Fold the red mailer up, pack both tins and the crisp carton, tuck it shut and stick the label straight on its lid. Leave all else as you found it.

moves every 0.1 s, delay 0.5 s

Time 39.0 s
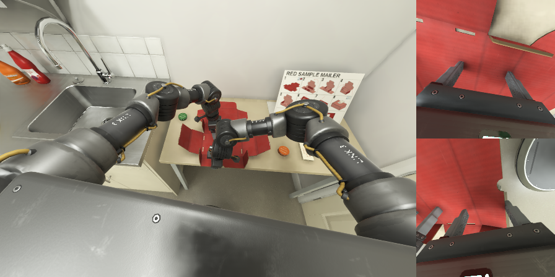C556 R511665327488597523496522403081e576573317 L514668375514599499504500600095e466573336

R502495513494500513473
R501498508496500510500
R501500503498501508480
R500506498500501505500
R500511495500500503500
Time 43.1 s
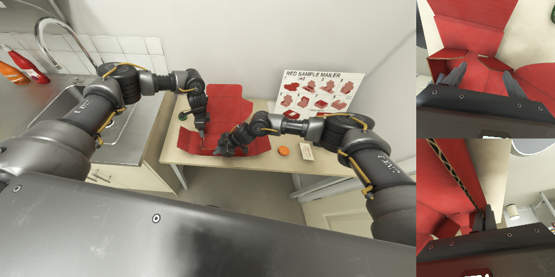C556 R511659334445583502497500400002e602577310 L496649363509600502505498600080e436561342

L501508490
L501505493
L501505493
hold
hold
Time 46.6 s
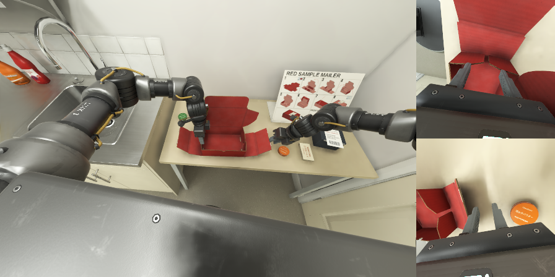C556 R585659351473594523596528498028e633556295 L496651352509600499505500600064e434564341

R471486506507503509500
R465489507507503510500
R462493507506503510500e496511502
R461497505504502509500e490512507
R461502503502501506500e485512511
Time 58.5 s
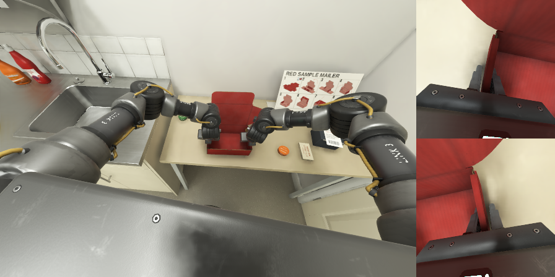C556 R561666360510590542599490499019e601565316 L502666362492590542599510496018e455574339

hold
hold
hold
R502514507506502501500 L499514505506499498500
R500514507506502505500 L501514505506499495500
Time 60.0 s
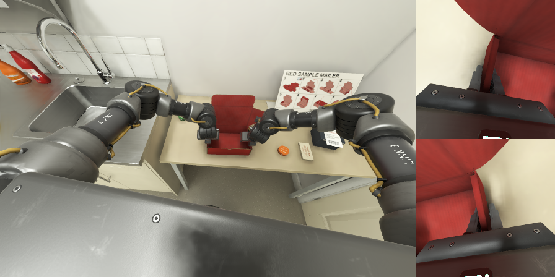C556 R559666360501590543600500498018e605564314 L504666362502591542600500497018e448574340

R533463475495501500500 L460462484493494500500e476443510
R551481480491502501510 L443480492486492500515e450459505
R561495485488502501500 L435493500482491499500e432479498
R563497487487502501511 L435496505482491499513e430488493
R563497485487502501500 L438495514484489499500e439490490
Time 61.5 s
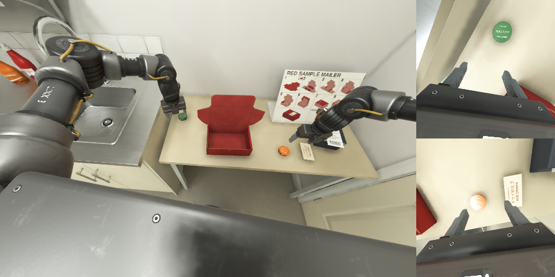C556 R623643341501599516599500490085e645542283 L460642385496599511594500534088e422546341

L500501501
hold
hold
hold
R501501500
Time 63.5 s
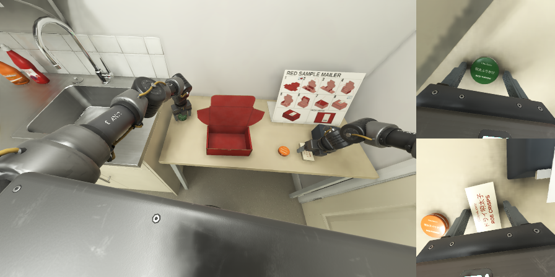C556 R639668340503598522599500487077e647559280 L461668403492598515588500548079e453572338

L500500500500500500497
R500500500500500500497
L500500500500500500497
R500500500500500500497 L500500500
L500500500500500500497
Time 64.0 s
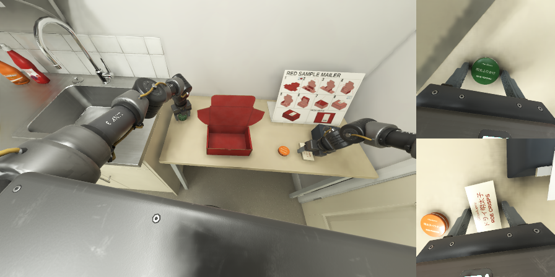C556 R640668340503598522599500487067e647559280 L461668403492598515588500548073e454572338

R500500500500500500497
L500500500500500500497
R500500500500500500497
L500500500500500500497
R500500500500500500497
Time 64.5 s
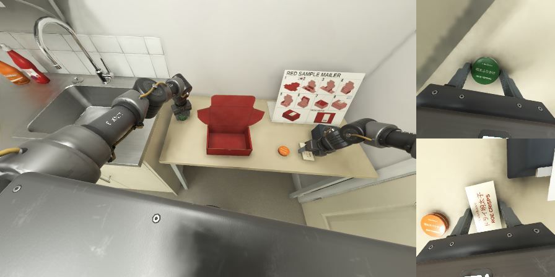C556 R640668340503598522599500487061e647559279 L461668403492598515588500548064e454572338

L500500500500500500497
hold
hold
hold
hold
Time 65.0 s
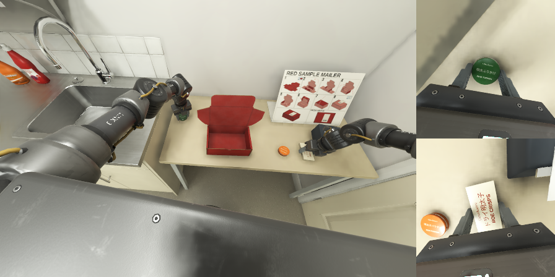C556 R640668340503598522599500487054e647559280 L461668403492598515588500548058e454572338

hold
L498500500
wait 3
R499474498
R497450496e512466489
R486441497
R471449498500498500500
R455464502499497500500
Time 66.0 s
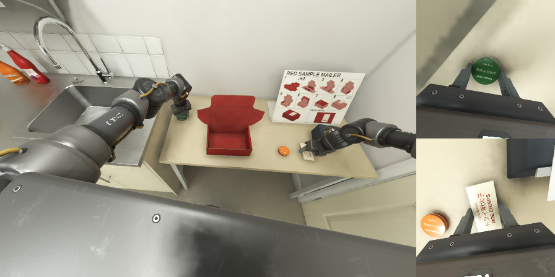C556 R640668340503598522599500487053e647559280 L461668403492598515588500548057e453572338

R444479506499497500500
R436490508499497500500 L500500500
R435494509500497500500e474496535
R436497509
R436499510500498500500
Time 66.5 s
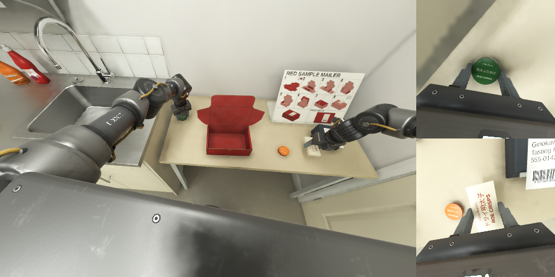C556 R632646340503597523599500488053e650545277 L461669403492598515588500548057e454573338

R436502510
R436502510500498500500
R436502510e455503536
R436502510e451501534
R436501510500499500500
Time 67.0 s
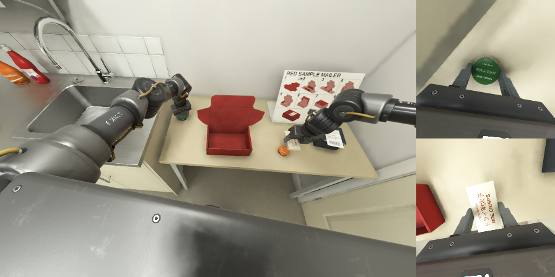C556 R600642343502597522600500493053e636544294 L461669403492598515588500548057e453572338

R437501510500498500500
R436502510
R437504509
R442512508500499501500
R450523508
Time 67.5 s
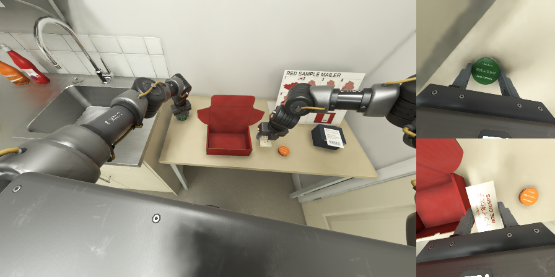C556 R567643348502598522600500495053e612546311 L461669403492598515588500548057e453572338

R470540505
R489551502501499500500e478534499
R501547500
R502533500501500500510
R502517500
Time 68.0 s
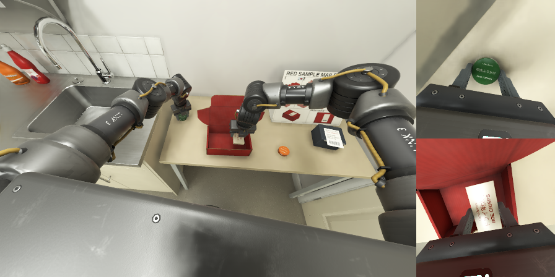C556 R537647352500598522600500497053e585553320 L461669403492598515588500548057e453572338

hold
hold
hold
hold
R500474494 L501475499500500500497
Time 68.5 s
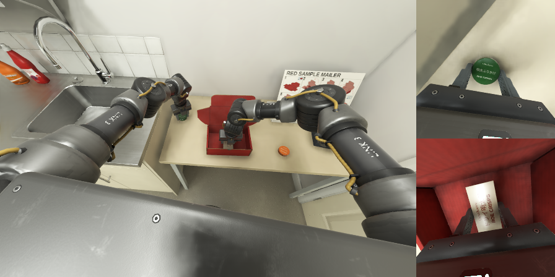C556 R531666353500598522600500498053e578564319 L460668403492598515588500548057e453572338

R501450489499500500503 L501451496500501500500
R511441486498502500500 L500438488500510500500
R525450485496505500508 L499445475500523500500
R545466487493508501500 L498459463500536500500
R560482490490511502505 L497475453500544500500
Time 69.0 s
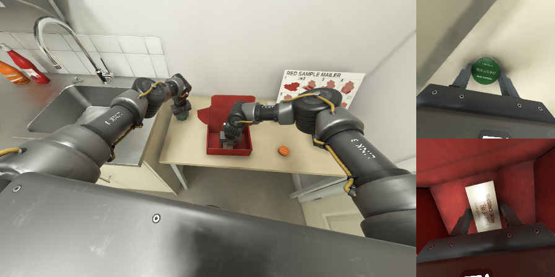C556 R531667353501598522600500498063e579564319 L461668403492599515588500548057e450569339

R569493491488513502500e554489482 L497490442499547500500
R570496492489514502504e550490480 L498496435499546500500
R569498492491514501500 L504499432499546500500
R568501492494514501504 L513500434499546500500
R569505493496513500500 L531502446499545500500
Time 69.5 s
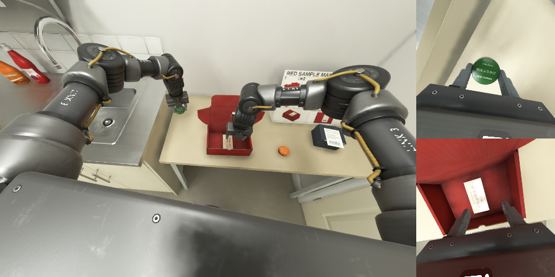C556 R544644347501599516599501490076e598549317 L461643392497598518599500513057e421546341

R570508494499513500503 L550503463499542500500
R569510495500513500500 L562504480499538500500
R568510495500513500500 L567504490499533500500
R546506496500509500500 L568503495499530500500
R520502498 L567503496500529500500
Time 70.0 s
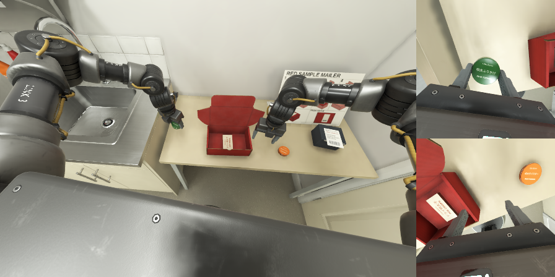C556 R579643343500600500594500466084e622547306 L464642360510598514578501437057e408541337

L563509497500527499500
L556518497500524499500
L538536498500516499500
L518551499500508500500
L502552500
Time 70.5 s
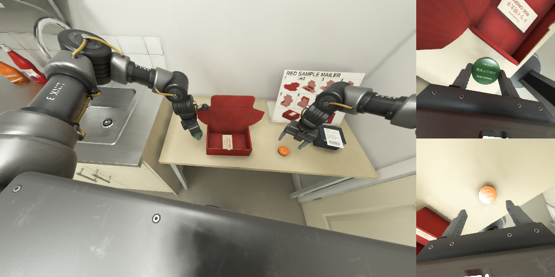C556 R608647341499600500585501448087e635549295 L495644352516599505527500404057e435543343

L497538501501500499510
L497522501501499499500
hold
hold
hold
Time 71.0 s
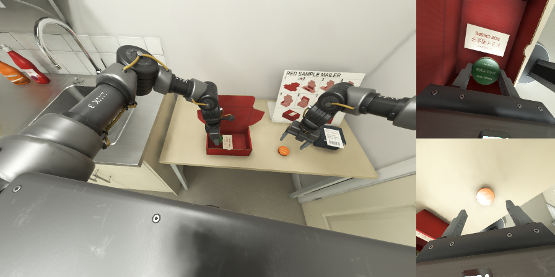C556 R608647341500600500585500448087e635549295 L516660351517599499497499400057e455558341

hold
hold
hold
R500526500500499500490 L500473499e495476504
R501552500500499500486 L499447498500499500495
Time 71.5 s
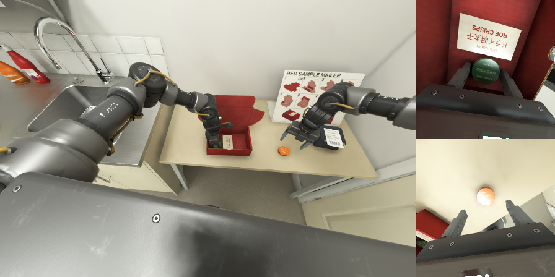C556 R608647341500600500586500448087e635549295 L516668352517598500497500400067e455562340

R501559498500499500500e487534507 L490435498500494498500
R500545500500499500465 L478443496498488497485
R499525500 L461454497498480494500
L447465497497473491489
L440472498497470490500
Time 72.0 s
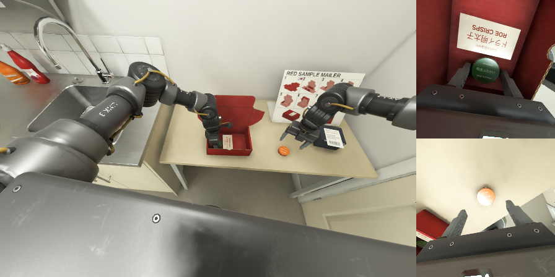C556 R608653341500600499586500449087e633555296 L516661351518598500498501400067e453554342

L442471504497473491494e419488482
L455472519499491496500e448481484
R499504499 L469474536501511502500
L489480550503529507500
L505488552503537509487
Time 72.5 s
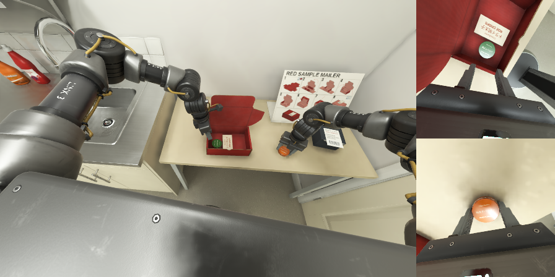C556 R609668342500600499586500450057e630562298 L498637350527596505529497404041e421541341

L525498538503529507500
L537506518502515504500
L532508504
L518505501500501501478
L507502501
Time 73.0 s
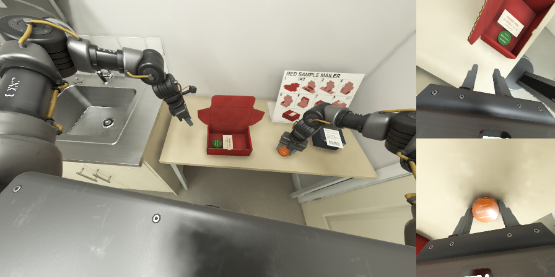C556 R609668342500600500586500450057e630562298 L482625365527596503520498402028e415532339

L502501501500500500500
L501501500
hold
hold
L501501500
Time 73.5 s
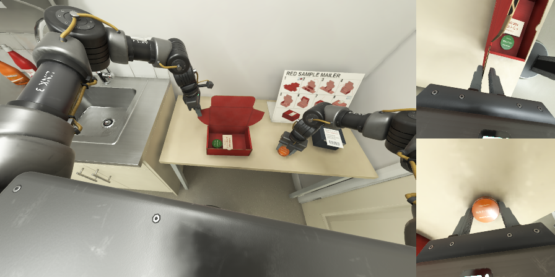C556 R609668342500600499586500450057e630562298 L493626372522597500499500400003e430533342

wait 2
R500477500
R497452500500501500500
R485440503501508500500
R468450502500515500500
R450466504499524500500
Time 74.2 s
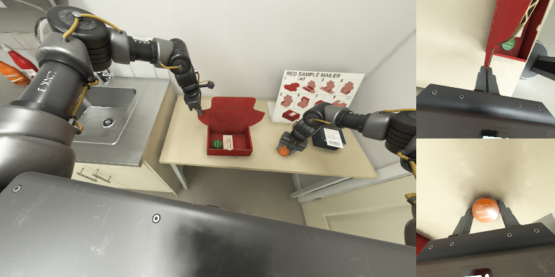C556 R609668342500600499586500450057e630562298 L494626372522597500499500400002e430533342

R439482506499529500500e471496524
R434493509500531500500e462503529
R434496511500532500500e456501530
R433499512500532501500e451502530
R434501514500532501500e448504527 Le501498500
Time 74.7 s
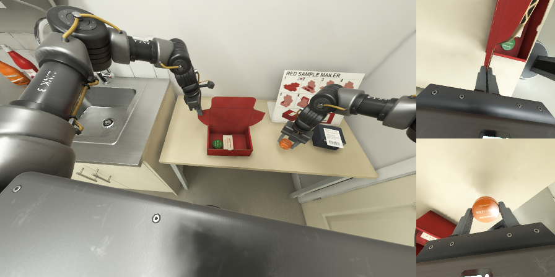C556 R597646342500600500575500434057e630550299 L494626372522597500499500400002e430533342

R437507515500531500500
R442516515500529500500
R461536510500520500500
R482552504
R497552501501502500500
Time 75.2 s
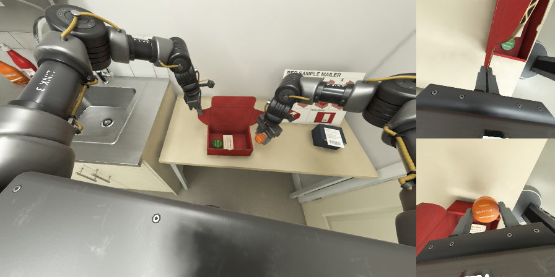C556 R563643347500600500528500404057e607550313 L494625372523597500499500400002e430532342

R502540500501500500510
R502521500
hold
hold
hold
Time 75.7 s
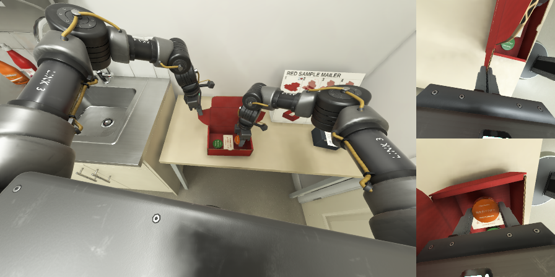C556 R546662351500600499500499400057e588565317 L494626372523597500499500400002e430532341

hold
hold
R500473499
R501447498500500501496
R508433499501500505500e533457500
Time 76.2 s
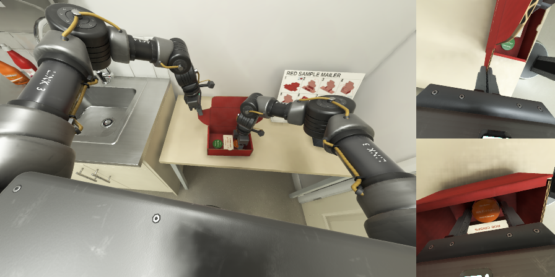C556 R546667351500600500500500400067e587569317 L494626372523597500499500400002e430532342

R516437496500501511487e547456492
R528442496500501519500e568465478
R538448495500500526491
R543451495500500529500
R541449500500500529493
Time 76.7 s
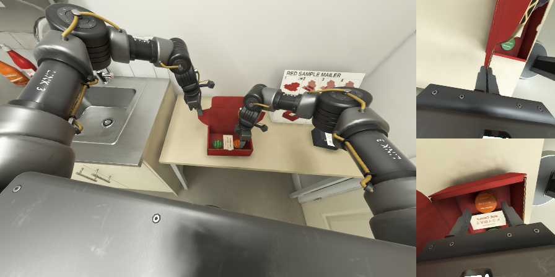C556 R547651351497600501500501400063e594559317 L494626372523597500499500400002e431532342

R529448514500500526500
R515448531500500522497
R496456544500500516500
R481466549500500510494
R465483538500500505500
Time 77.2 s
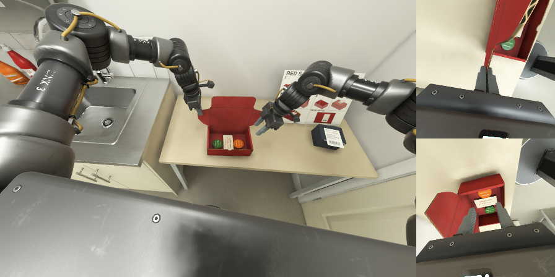C556 R563626349462592501498501400038e623549304 L494626372522597500499500400002e430532342

R454498522501500502493
R448509509
R451510504e478510512
R465508501e485505507
R481503500500500500478
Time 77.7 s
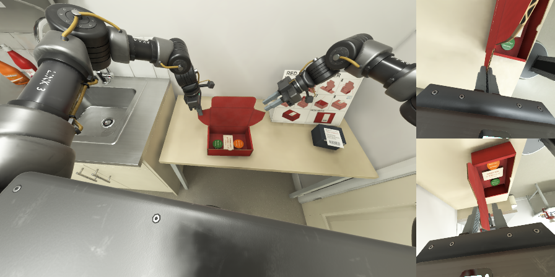C556 R562604368436577501499500400029e621542306 L494626371523597499499500400002e430532341

R493501500
hold
hold
R499500500501500500500
R499501498505500500500
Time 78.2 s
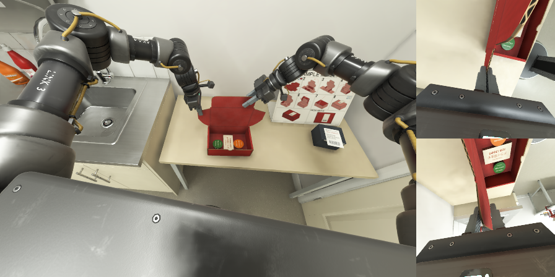C556 R542607371436576501499500400008e611546312 L494626372523597499499500400002e430532342

R499501497512500500500
R500502495519499500500
R500503494524499500500
R499503493528499499500
R499503493529499499500
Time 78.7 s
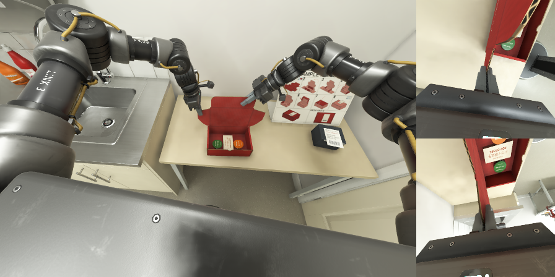C556 R541607371436577504498503400002e613546311 L494626372523597500499500400002e430532342

R499504493531499499500
R499505494532499500500
R499506494532499500500
R499507494532499500500e514539471
R498507495531499500500
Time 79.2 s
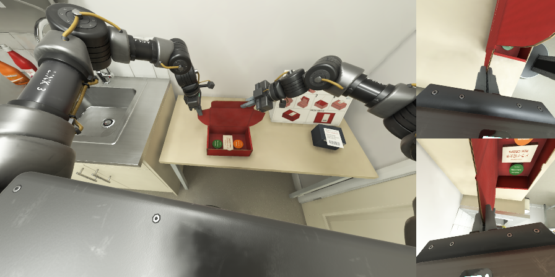C556 R541608368437569535498544410002e629555300 L493626372522598500499500400002e430532342

R498507496528499499500
R498504498518499499500
R499502499505499500500
R498499502489498501500
R498496503477498501500
